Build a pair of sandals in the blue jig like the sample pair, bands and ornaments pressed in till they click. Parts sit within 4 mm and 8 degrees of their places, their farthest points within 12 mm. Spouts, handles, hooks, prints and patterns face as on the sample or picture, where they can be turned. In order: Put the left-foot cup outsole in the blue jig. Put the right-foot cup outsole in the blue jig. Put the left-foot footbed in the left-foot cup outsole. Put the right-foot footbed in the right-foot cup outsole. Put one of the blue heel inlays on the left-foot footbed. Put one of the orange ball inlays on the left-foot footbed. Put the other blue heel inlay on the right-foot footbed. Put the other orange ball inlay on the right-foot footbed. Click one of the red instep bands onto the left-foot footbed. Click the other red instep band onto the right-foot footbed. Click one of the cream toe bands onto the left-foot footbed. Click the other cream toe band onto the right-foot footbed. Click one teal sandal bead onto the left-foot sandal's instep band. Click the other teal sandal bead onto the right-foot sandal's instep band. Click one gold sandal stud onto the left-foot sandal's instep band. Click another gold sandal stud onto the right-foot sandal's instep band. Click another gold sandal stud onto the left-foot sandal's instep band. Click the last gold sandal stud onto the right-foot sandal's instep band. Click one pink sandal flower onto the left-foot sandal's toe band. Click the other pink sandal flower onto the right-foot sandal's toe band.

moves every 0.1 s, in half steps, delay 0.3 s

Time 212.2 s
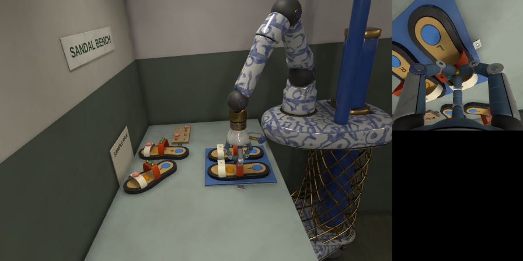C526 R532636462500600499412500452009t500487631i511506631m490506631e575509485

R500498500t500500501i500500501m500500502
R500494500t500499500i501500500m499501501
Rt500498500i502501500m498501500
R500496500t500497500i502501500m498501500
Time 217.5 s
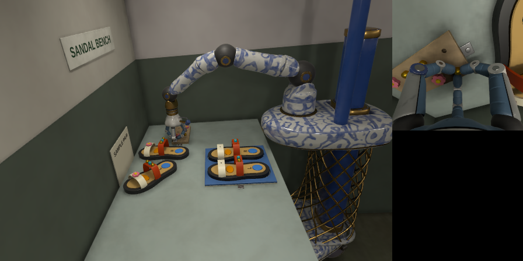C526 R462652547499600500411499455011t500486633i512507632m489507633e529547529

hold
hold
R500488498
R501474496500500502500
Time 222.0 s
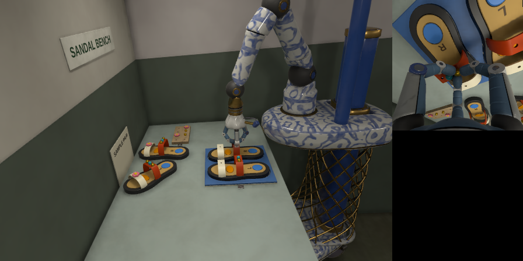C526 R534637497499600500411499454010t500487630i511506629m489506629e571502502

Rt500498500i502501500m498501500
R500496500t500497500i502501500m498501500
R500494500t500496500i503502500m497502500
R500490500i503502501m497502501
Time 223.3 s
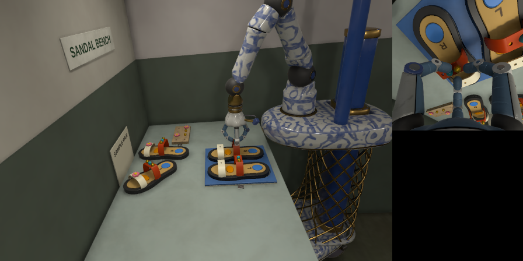C526 R534634497500600500411500454025t500479633i518510632m483510632e574501502

R427496574500518500500
R420506581500520500500
R422510583500520500500
R422510583500520502500
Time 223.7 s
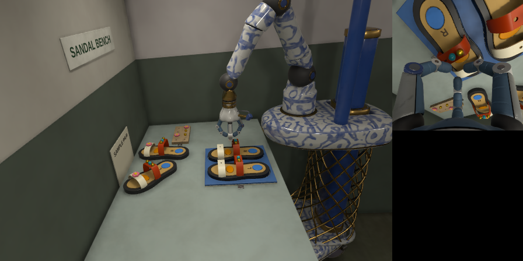C526 R526630504500600500409500460026t500479633i518510632m482511632e572500506

R420510581500520502500e444538520
R420512581500520502500
R420512579500520502500
R420512581500520502500
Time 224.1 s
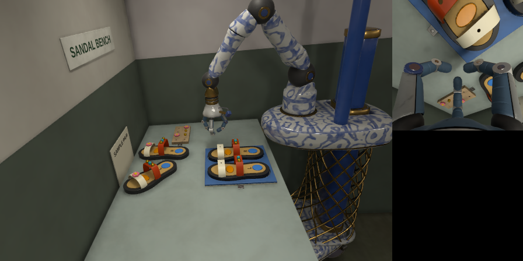C526 R511632520501600499404500472026t500479633i518510632m482511632e560507512

R422512581500520502500
R422514579500520502500
R425518575500520502500
R440526561500516502500
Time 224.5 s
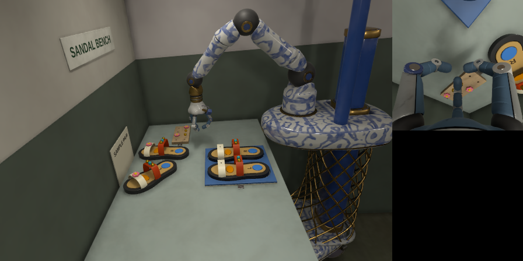C526 R494634537500600499401500487026t500479633i518510632m482511632e547517518

R457532544500510502500
R479522523502506502500
hold
R500500498500500502500
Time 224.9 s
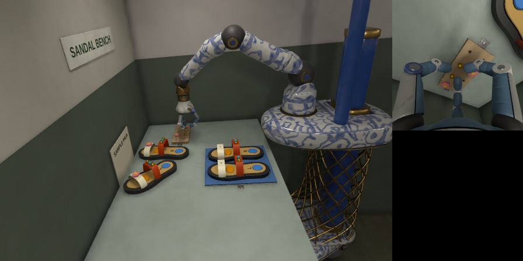C526 R476639555500600499400500503026t500479633i518510632m482511632e537530527

hold
hold
R500510500
R500524500
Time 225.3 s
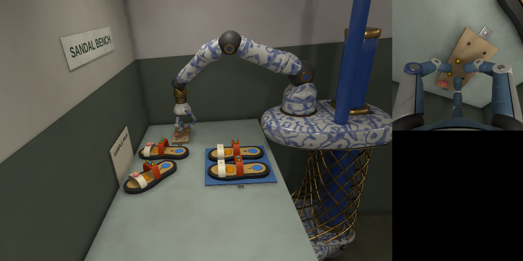C526 R473642558500600499400500505026t500479633i518510632m482511632e534534529

R498540500
R500546498t500503499i498499500m502499500
R500534498t500502499i498499499m502499499
R500518500t500504498i495497498m505497498
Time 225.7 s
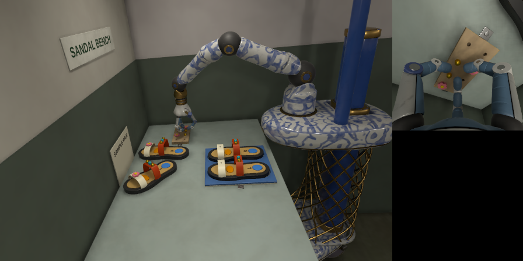C526 R473643558500600499400500505026t500479633i518510632m482511632e534536529

Rt500499500i499500500m500499500
Rt500502499i497499499m502498499
Rt500500501i500500501m500500501
Rt500504501i497498501m503499501
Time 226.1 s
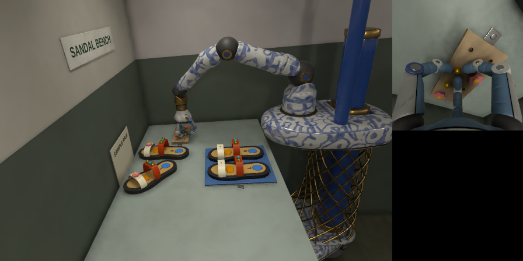C526 R473652558500600499400500505021t500482632i516509632m484509631e532540530

Rt500504501
Rt500504501i496498501m504498501
Rt500504500i496497500m504498500
Rt500502500i498499500m504498500
Rt500501499i497498498m502499498
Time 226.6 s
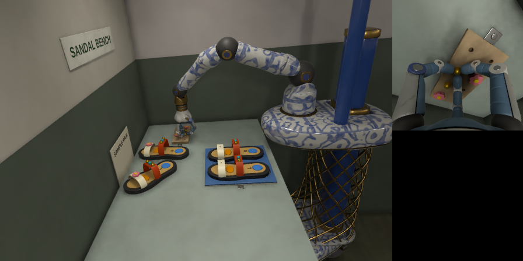C526 R473652558500600499400500505014t500485632i513508632m487508632e532540530

Rt500503496i494497495m505497495
Rt500506495i492495493m508495493
Rm507496495
Rt500505497i493496495
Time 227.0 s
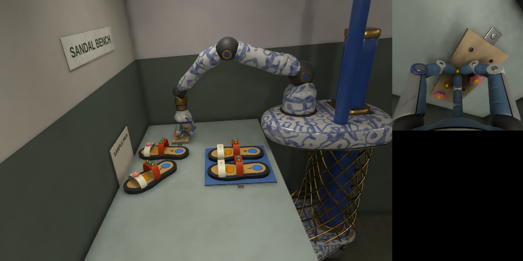C526 R473652558500600499400500505010t500487633i511507633m489507633e532540530

hold
hold
R500488500
R502474498
R513462480500502500500
